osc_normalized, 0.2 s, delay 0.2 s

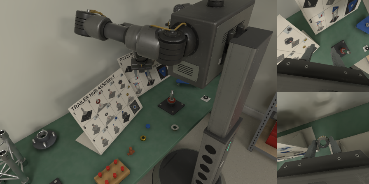R 551 -418 200, 26 -4 -96, -12 -99 1, 42. L 368 93 259, 25 -27 -93, -73 -69 0, 55. Base. Camera -293 784 885, 56 -55 -62, -73 -69 -4

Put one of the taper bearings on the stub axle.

[-0.147, 0.220, 0.074, 0.010, 0.009, 0.227, 0.32, 0.190, 0.183, 0.134, 0.003, 0.000, 0.124, 0.00, 0.000, 0.000, 0.000]
